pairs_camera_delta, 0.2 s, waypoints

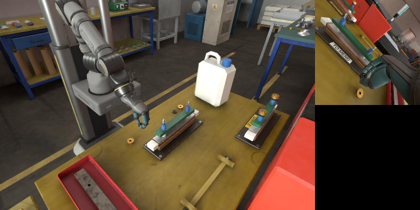R -57 64 627, 0 81 59, 72 41 -56, 12, tips 12 26 104, 20 50 106, 5 50 105. Base. Camera 497, 0 -81 -59

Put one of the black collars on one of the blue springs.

position x=+39 y=-32 z=-43 rotation rx=+0.1 ry=+0.0 rz=-0.1 grip=-11 thumb thumb_x=+2 thumb_y=+17 thumb_z=-6 index index_x=-2 index_y=-10 index_z=-3 middle middle_x=+0 middle_y=-7 middle_z=-3 | base forward=+0 left=+0 turn_left=+0.0
